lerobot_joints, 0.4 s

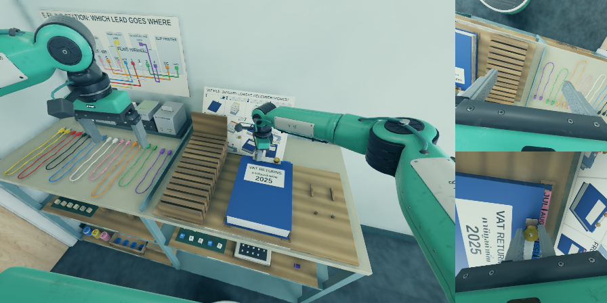R joints 86 8 -108 59 -84 72 -52, 714 -26 96, 1 0 -100, 98 22 1, 23. L joints 115 69 -94 125 109 -101 57, 435 325 379, 0 0 -100, 0 100 0, 110. Torso joints 706. Base. Camera 137 15 680, 70 11 -70, 16 -99 0
{"right_j1.pos": 86.4, "right_j2.pos": 8.3, "right_j3.pos": -107.6, "right_j4.pos": 59.1, "right_j5.pos": -83.9, "right_j6.pos": 72.0, "right_j7.pos": -51.9, "right_grip.pos": 21, "left_j1.pos": 115.1, "left_j2.pos": 69.0, "left_j3.pos": -93.9, "left_j4.pos": 124.6, "left_j5.pos": 108.5, "left_j6.pos": -100.7, "left_j7.pos": 57.1, "left_grip.pos": 100, "t1.pos": 706.4, "forward.pos": 0.0, "left.pos": 0.0, "turn_left.pos": 0.0}

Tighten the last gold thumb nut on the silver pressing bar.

{"right_j1.pos": 87.8, "right_j2.pos": 8.0, "right_j3.pos": -109.5, "right_j4.pos": 59.2, "right_j5.pos": -81.6, "right_j6.pos": 71.4, "right_j7.pos": -0.9, "right_grip.pos": 0, "left_j1.pos": 115.5, "left_j2.pos": 68.9, "left_j3.pos": -93.6, "left_j4.pos": 124.3, "left_j5.pos": 109.1, "left_j6.pos": -101.3, "left_j7.pos": 57.1, "left_grip.pos": 100, "t1.pos": 701.0, "forward.pos": 0.1, "left.pos": -0.1, "turn_left.pos": 0.0}
